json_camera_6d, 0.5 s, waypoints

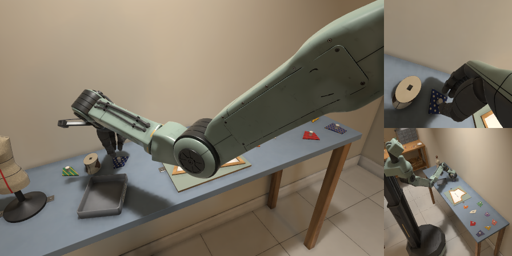R -278 78 848, 5 86 51, 1 -51 86, 22, tips 20 36 148, 30 77 150, 8 77 150, -14 48 80. Base. Camera 552, -5 -86 -51
{"arm": {"position": [-0.278, 0.078, 0.848], "rotation": [-0.999, 0.039, 0.034, 0.010, -0.507, 0.862], "gripper": 0.022, "thumb": [0.020, 0.036, 0.148], "index": [0.030, 0.077, 0.150], "middle": [0.008, 0.077, 0.150], "ring": [-0.014, 0.048, 0.080]}, "base": [0.000, 0.000, 0.000]}

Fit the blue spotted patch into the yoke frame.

{"arm": {"position": [-0.275, 0.085, 0.860], "rotation": [-0.999, 0.037, 0.033, 0.010, -0.510, 0.860], "gripper": 0.022, "thumb": [0.020, 0.035, 0.148], "index": [0.031, 0.076, 0.150], "middle": [0.008, 0.077, 0.150], "ring": [-0.013, 0.048, 0.079]}, "base": [0.000, 0.000, 0.000]}
